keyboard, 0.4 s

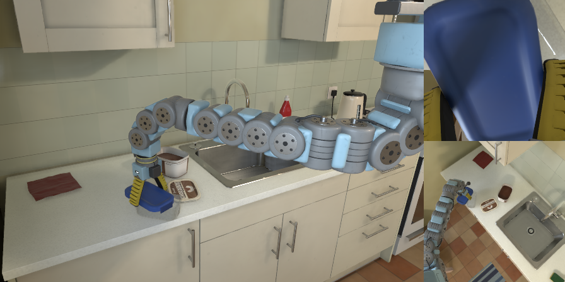R -198 564 916, -1 100 4, 65 -2 76, 90. Base. Camera 658, 1 37 93, 100 -1 0

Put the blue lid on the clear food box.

> d14 f2 w25 i3 q15 x9
